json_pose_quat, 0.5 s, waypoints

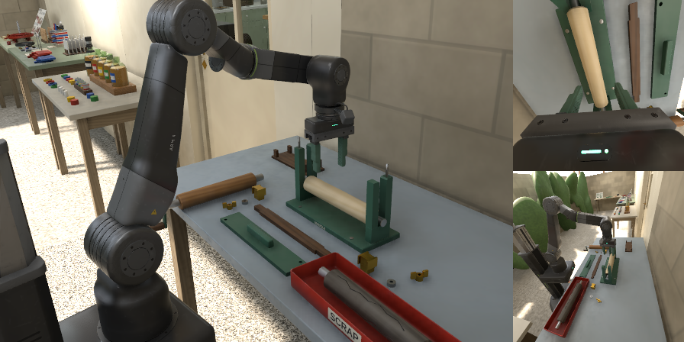R 584 -66 153, 0 0 -100, -96 29 0, 60. Base. Camera -257 -797 619, 59 71 -40, 75 -66 -6
{"arm": {"position": [0.584, -0.066, 0.153], "rotation": [0.002, -0.594, 0.804, 0.000], "gripper": 0.060}, "base": [0.000, 0.000, 0.000]}

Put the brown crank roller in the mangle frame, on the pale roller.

{"arm": {"position": [0.536, 0.066, 0.187], "rotation": [0.002, -0.323, 0.947, 0.000]}}
